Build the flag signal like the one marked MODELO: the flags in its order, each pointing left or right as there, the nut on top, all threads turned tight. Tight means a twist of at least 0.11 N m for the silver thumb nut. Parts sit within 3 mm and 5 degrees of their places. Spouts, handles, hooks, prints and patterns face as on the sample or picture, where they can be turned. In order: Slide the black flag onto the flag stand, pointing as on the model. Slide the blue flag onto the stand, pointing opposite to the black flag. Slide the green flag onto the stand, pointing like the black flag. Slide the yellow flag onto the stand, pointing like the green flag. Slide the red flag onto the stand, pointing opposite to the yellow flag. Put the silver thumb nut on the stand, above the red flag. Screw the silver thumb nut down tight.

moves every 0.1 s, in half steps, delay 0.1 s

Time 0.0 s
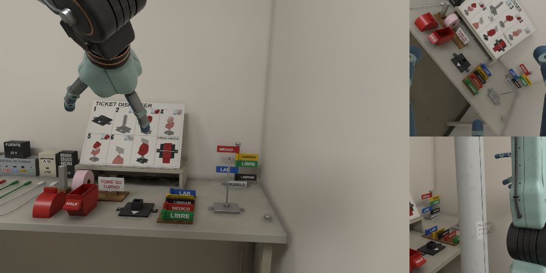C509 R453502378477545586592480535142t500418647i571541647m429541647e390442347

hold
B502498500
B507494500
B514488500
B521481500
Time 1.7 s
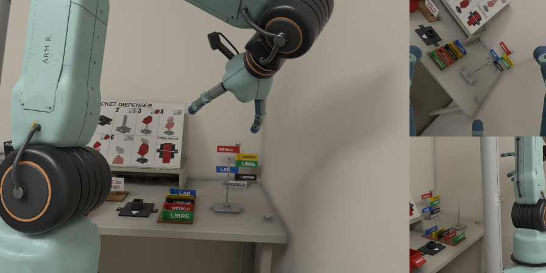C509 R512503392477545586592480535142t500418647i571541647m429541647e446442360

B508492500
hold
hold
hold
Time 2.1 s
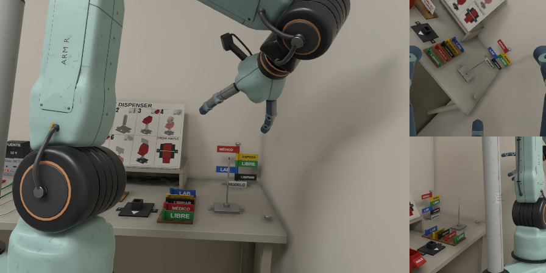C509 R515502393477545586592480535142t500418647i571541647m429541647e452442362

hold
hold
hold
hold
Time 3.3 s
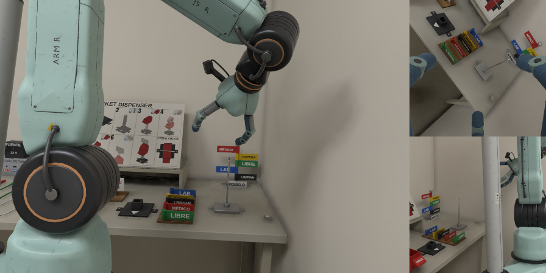C509 R507517408473564572590489543106t500436647i552530647m448530647e444442360

Rt500508500i490494500m510494500
Rt500508500i490494500m510494500
R500500500t500508500i490494500m510494500
Rt500508500i490494500m511494500
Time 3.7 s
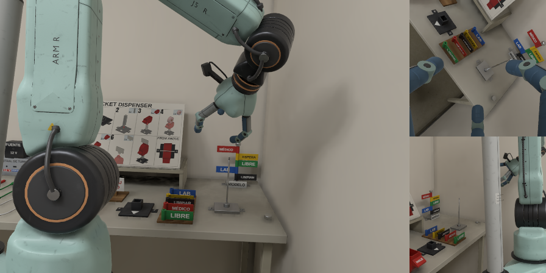C509 R507517408474565571590489543081t500446647i540523647m460523647e444442359

Rt500508500i489494500m511494500
Rt500511500i489494500m511494500
Rt500512500i489494500m511494500
Rt500512500i489494500m511494500
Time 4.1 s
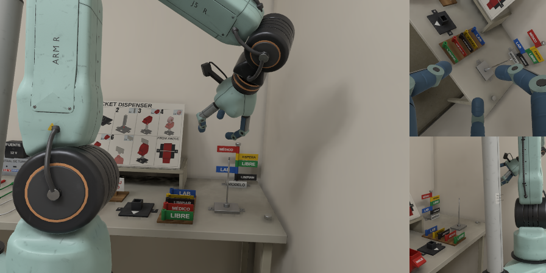C509 R507517408474565571590489543054t500457647i527516647m473516647e444442359

Rt500513500i493496500m505497500
Rt500513500i495497500m505497500
Rt500513500i496498500m504498500
Rt500503499i495497498m506497498
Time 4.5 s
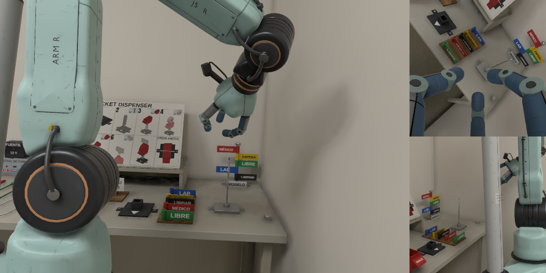C509 R507517408474565571590489543031t500474647i519511647m481511647e444442359

Rt500509496i486492493m515491493
R500506504498500502500t500504499i496497498m504497498
R501518512492498506500t500510497i491495495m509494495
R501534526483496513500t500499502i507504503m493504503
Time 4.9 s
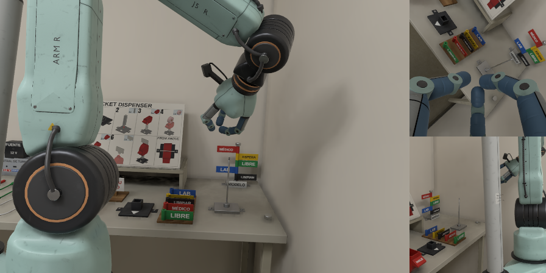C509 R507518409473566571590491543011t500482645i510506643m491505643e444442359

R500552542473494517500t500498502
R497570556465492520500m492505504
R491582568461492518500i504502502
R486586577459492512500
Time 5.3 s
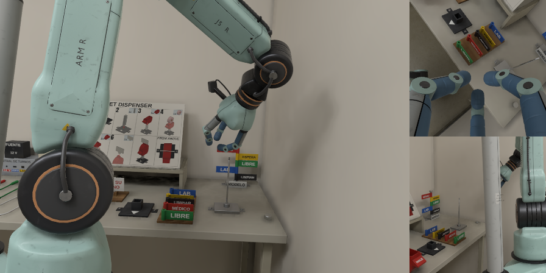C509 R506531418460575553587513547020t500481647i515509646m485509646e456442360

R478586579460492506500
R470582579466492502500
R464578580470492497500
R458574580474492493500
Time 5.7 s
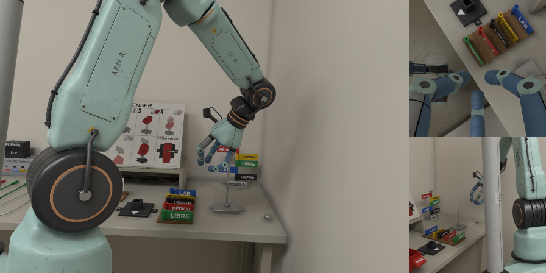C509 R500550435454585527583530547022t500481647i517509647m484509647e471447372

R452572578478492491500
R446570577481494489500
R439566575483494487500
R437560569487494487500
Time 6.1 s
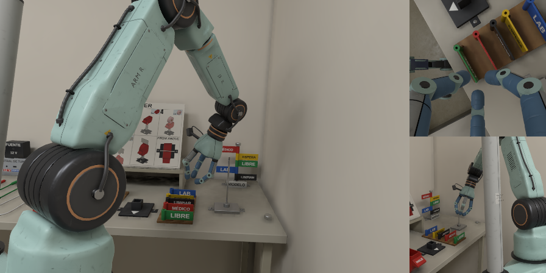C509 R490566452460591509583532546022t500481647i517509647m484509647e476455387

R439554561491494488500
R448542548496496490500
R464528534498496494500
R477516517
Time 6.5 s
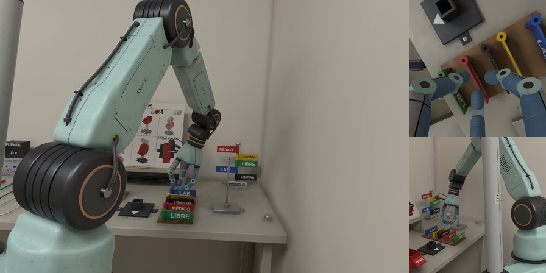C509 R478577464467594501583528548022t500481647i517509647m484509647e473461400

R490506506500500498500
hold
hold
R502500500
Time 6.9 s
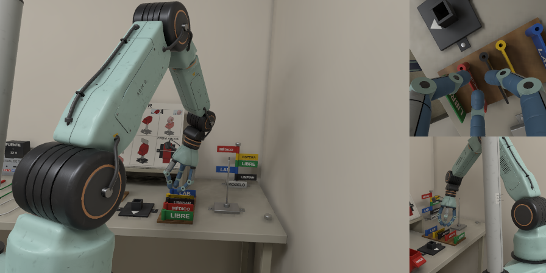C509 R476578465468595501583527548022t500481647i517509647m484509647e472463402

R504504504
R510514510
R515526513500502500500
R515538513
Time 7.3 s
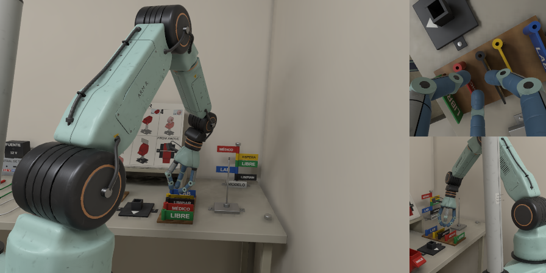C509 R477580466468595501583527548022t500481647i517509647m484509647e473464403

R511544512
R506540508
R502532502
R500526500
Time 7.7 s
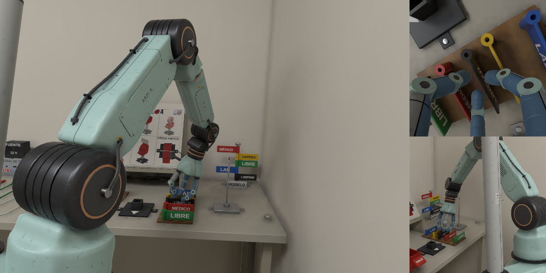C509 R479589469468595501584528547022t500481647i517509647m484509647e475469409

R500520500500500498500t500505500i496498500m504498500
hold
Rt500505500i495498500m504497500
R500500498t500505500i495497500m504497500
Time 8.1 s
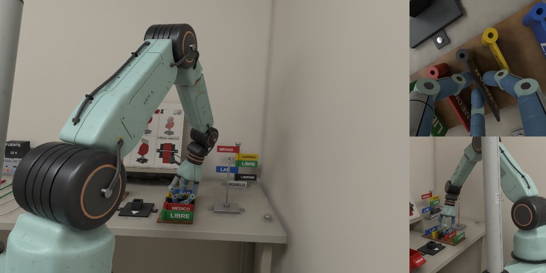C509 R479592469469595501584527547015t500485647i514508647m487508647e476471410

Rt500505500i496497500m504497500
R500500500t500505500i495497500m505498500
Rt500501500i499500500m505498500
Rm505497499
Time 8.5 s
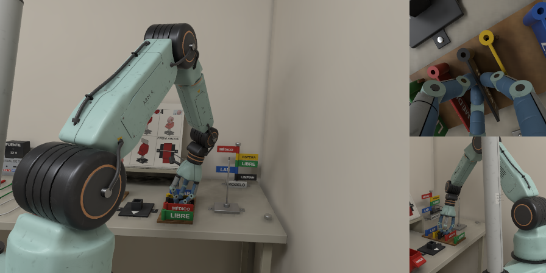C509 R479592468469595501584527547006t500490647i511506648m491505647e476471410

Rt500501499i497498498m504498499
Rt500510495i486492492m510495494
Rt500518490i476486484m520490485
Rt500523485i469482475m527486476
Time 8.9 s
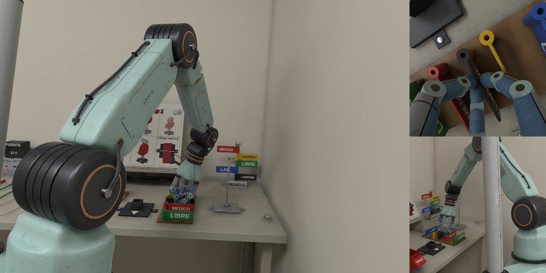C509 R479592468469595501584527547001t500492646i510506647m494502646e476471410

R500494500i470483476m526486477
R500478500m526487478
R504460500i471483477
R512444497
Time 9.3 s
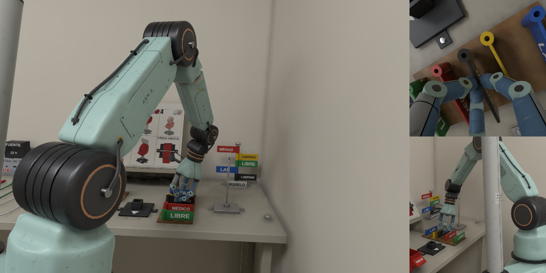C509 R479589468469595501584527548000t500493645i509506647m495502645e476470409

R530432495
R554422491502500500500
R574420489
R584420488502500500500
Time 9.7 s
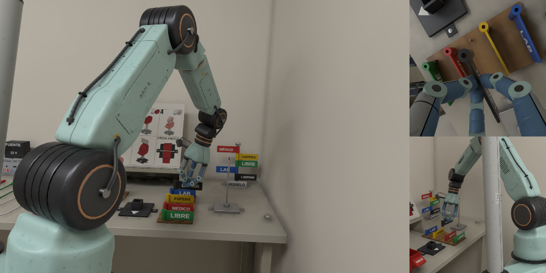C509 R488573467469595502584526548000t500493645i509506647m495502645e476464403

R584422490504500500500
R584422488
R588424488502498500500
R592432494502498500500
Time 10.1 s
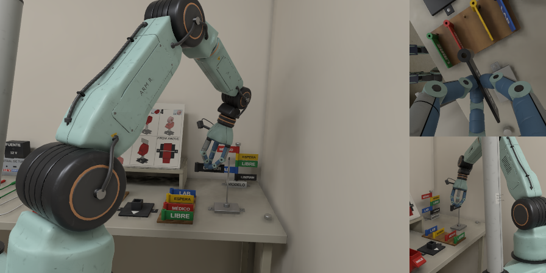C509 R506556464469595504584525548000t500493645i509506647m495502645e480462397

R592442500502498500500
R582458506502500500500
R569472511502500500500
R549486512
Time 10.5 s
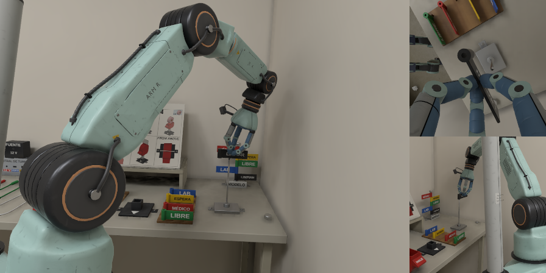C509 R525544465469595506583525549000t500493645i509506647m495502645e487466397

R528496509
R512500503
hold
hold
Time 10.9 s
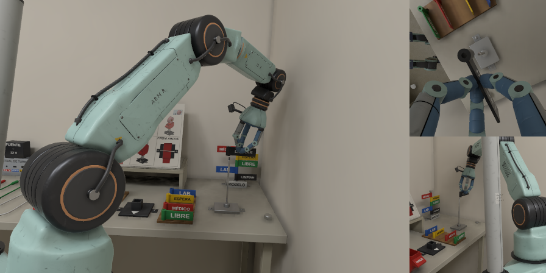C509 R531543466469595506583524550000t500493645i509506647m495502645e492471399

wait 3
R500500504500500498500
R502500508502498496500
R504500510502498494500
R504502510500498494500
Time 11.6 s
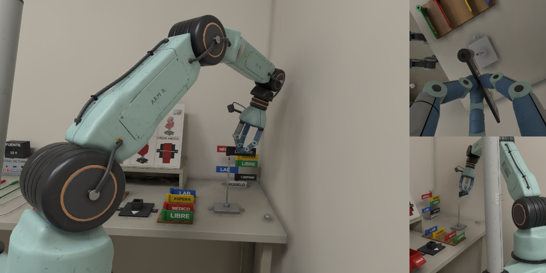C509 R531543467470595506583523550000t500493645i509506647m495502645e492471400

R504504510500498496500
R504504510500498496500
R502506506
R500510502
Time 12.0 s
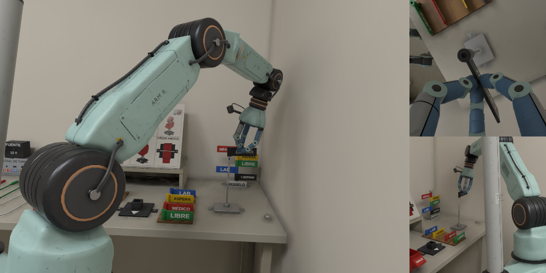C509 R532544469474596506583520551000t500493645i509506647m495502645e492472401

R502510500
R502510500
R502510500
R502512500
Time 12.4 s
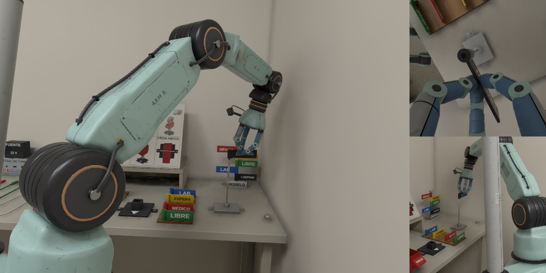C509 R532546469474596505583520552000t500493645i509506647m495502645e492472401

R502512500
R500512500
R500510500
R498510500
